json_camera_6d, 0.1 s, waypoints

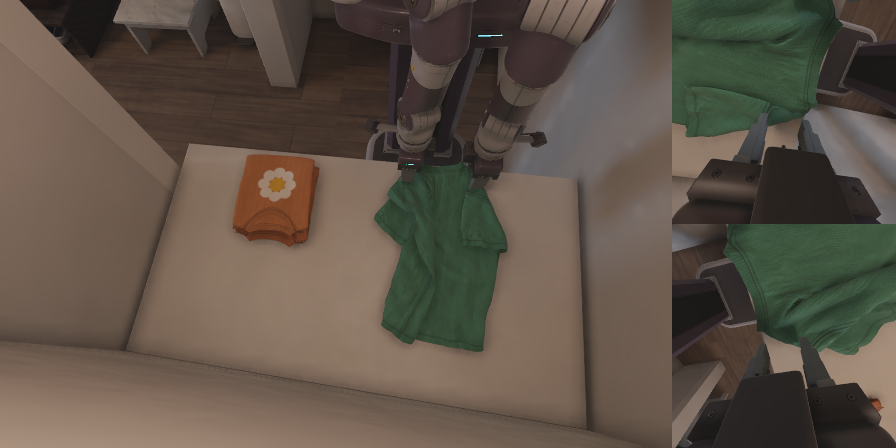R 166 -131 944, 8 32 94, -16 94 -30, 45. L 316 -113 923, 10 32 94, 12 -95 30, 45. Base. Camera 916, -9 -34 -94
{"right": {"position": [0.166, -0.131, 0.944], "rotation": [0.984, 0.125, -0.128, -0.159, 0.940, -0.301], "gripper": 0.045}, "left": {"position": [0.316, -0.113, 0.923], "rotation": [-0.988, -0.080, 0.134, 0.117, -0.946, 0.303], "gripper": 0.045}, "base": [0.000, 0.000, 0.000]}

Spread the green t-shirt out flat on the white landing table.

{"right": {"position": [0.161, -0.132, 0.927], "rotation": [0.965, 0.205, -0.163, -0.246, 0.924, -0.293], "gripper": 0.045}, "left": {"position": [0.318, -0.112, 0.904], "rotation": [-0.995, 0.016, 0.100, 0.017, -0.947, 0.320], "gripper": 0.045}, "base": [0.000, 0.000, 0.000]}
